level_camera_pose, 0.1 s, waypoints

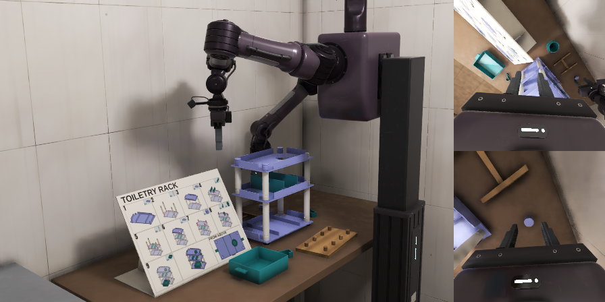R 127 629 2075, 0 100 0, -37 0 93, 50. L -35 336 1723, 1 100 0, 1 0 100, 34. Base. Camera 685, -1 20 98, 100 3 0
R532657769500600500463500593050 L491584681501600500501500600034 B500500500

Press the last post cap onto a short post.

R532665769500600501463499593050 L491584681500600500502500600034
